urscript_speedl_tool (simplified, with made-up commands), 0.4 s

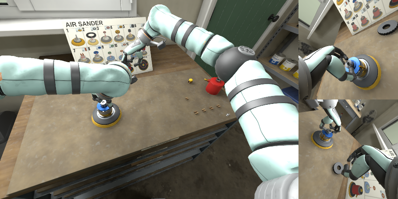R -49 312 466, -1 100 0, -98 -1 -18, 4, tips 14 27 90, 15 51 92, 5 36 62. L -146 382 309, 0 100 0, 86 0 -51, 17, tips 14 -19 90, 14 -60 92, 5 -37 62. Base. Head -21 36. Camera 477, 6 74 67, 100 -8 0

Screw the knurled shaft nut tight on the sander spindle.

right: speedl(in_tool([0.000, 0.000, 0.000, 0.00, 0.00, 0.00]), a=5)
right: rq_move(241)
right: set_thumb([0.000, 0.000, 0.000])
right: set_index([0.000, 0.000, 0.000])
right: set_middle([0.000, 0.000, 0.000])
left: speedl(in_tool([-0.001, 0.001, -0.002, 0.00, 0.02, -0.19]), a=5)
left: rq_move(202)
left: set_thumb([0.000, 0.000, 0.000])
left: set_index([0.000, 0.000, 0.000])
left: set_middle([0.000, 0.000, 0.000])
set_base([0.000, 0.000, 0.000])
set_head([0.00, 0.00])
